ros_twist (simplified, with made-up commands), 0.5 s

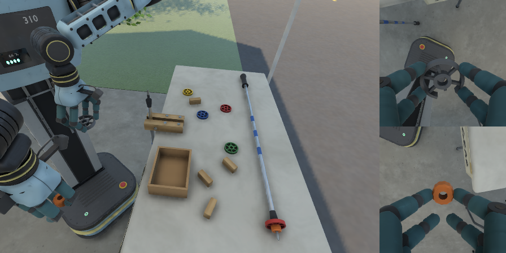R 525 -172 993, -4 0 -100, 91 40 -3, 22, tips 18 -19 131, 19 20 131, -19 12 129, -19 -12 129. L 327 0 988, 0 0 -100, 42 -91 0, 39, tips 18 27 131, 19 -28 131, -19 -29 131, -19 28 131. Base. Camera 832 -142 1399, -44 57 -69, 76 65 6

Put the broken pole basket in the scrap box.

right_twist: {linear: {x: 0.000, y: 0.001, z: 0.000}, angular: {x: -0.01, y: 0.00, z: 0.00}}
right_gripper: {position: 0.007}
right_thumb: {thumb_x: 0.000, thumb_y: 0.000, thumb_z: 0.000}
right_index: {index_x: 0.000, index_y: 0.000, index_z: 0.000}
right_middle: {middle_x: 0.000, middle_y: 0.000, middle_z: 0.000}
right_ring: {ring_x: 0.000, ring_y: 0.000, ring_z: 0.000}
left_twist: {linear: {x: 0.000, y: 0.001, z: 0.000}, angular: {x: -0.01, y: 0.00, z: 0.00}}
left_gripper: {position: 0.024}
left_thumb: {thumb_x: 0.000, thumb_y: 0.000, thumb_z: 0.000}
left_index: {index_x: 0.000, index_y: 0.000, index_z: 0.000}
left_middle: {middle_x: 0.000, middle_y: 0.000, middle_z: 0.000}
left_ring: {ring_x: 0.000, ring_y: 0.000, ring_z: 0.000}
cmd_vel: {linear: {x: -0.001, y: 0.004}, angular: {z: 0.000}}
